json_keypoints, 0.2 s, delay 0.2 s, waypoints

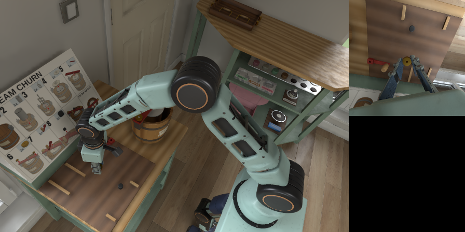R 564 111 893, 1 0 -100, -45 89 0, 26. Base. Camera 239 382 1749, 19 -59 -78, -86 -48 16
{"arm": {"points": [562.7, 110.1, 1013.3, 574.7, 90.1, 893.4, 553.9, 131.1, 893.3]}, "base": [0.0, 0.0, 0.000]}

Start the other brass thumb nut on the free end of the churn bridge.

{"arm": {"points": [564.7, 111.0, 1062.3, 576.0, 97.1, 942.4, 553.9, 124.9, 942.3]}, "base": [-0.1, -0.2, 0.000]}
